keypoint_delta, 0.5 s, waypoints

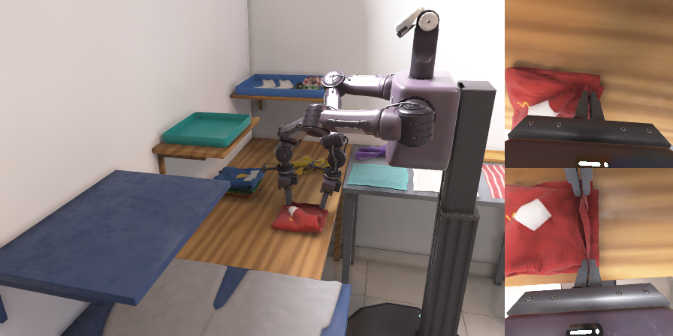R 254 803 1511, -22 97 3, 29 4 96, 2. L 124 803 1550, 11 99 -7, 29 3 96, 4. Base. Camera 1624, -1 39 92, 100 3 0

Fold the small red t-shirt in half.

R499500499501500505498499496 L499500499499499497502500505 B500500500
